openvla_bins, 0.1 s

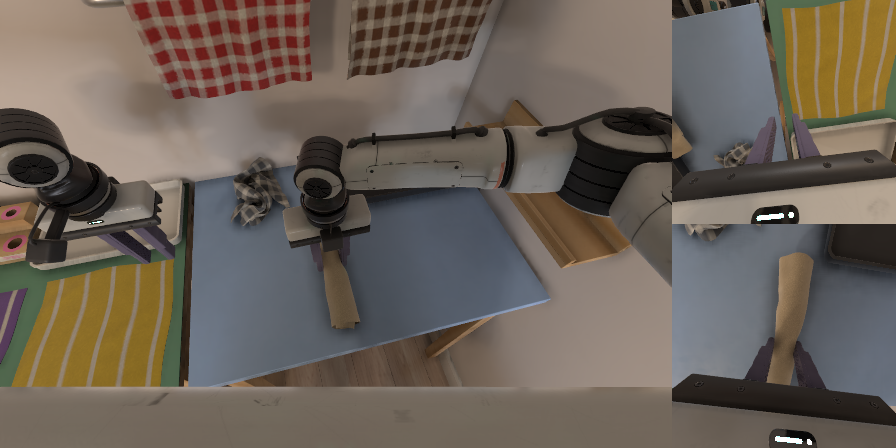R -9 73 585, 3 55 83, 97 -20 9, 35. L -316 51 524, -2 49 87, -98 18 -12, 30. Base. Head 0 56. Camera 574, 0 -56 -83

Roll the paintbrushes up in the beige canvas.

133 124 124 129 132 125 66 128 128 128 128 128 128 60 128 128 128 128 128
